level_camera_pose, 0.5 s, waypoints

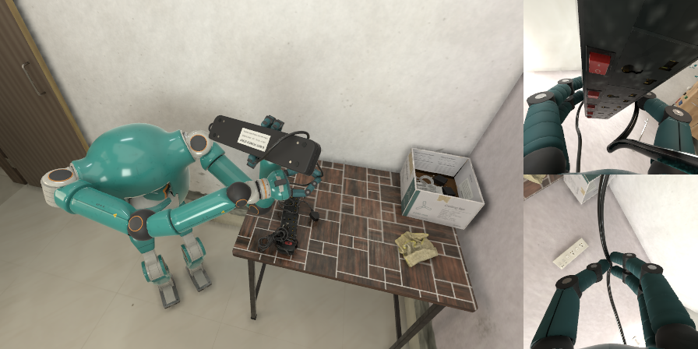R 162 593 621, 96 -4 26, -24 -53 81, 0, tips 0 -10 146, 12 7 147, -12 7 148. L -2 389 519, -16 -59 -79, -49 74 -46, 63, tips 0 38 145, 12 -40 146, -12 -44 146. Camera 972, 0 68 73, 100 0 0
R540648405596496526476447581000t500500500i500500500m500500500 L500597380484441421451574454063t500500500i500500500m500500500

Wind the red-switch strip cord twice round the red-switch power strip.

R541656402598495518481462590000t500531481i500476487m500474486 L503597385490445417447574458049t500470492i500524495m500528496
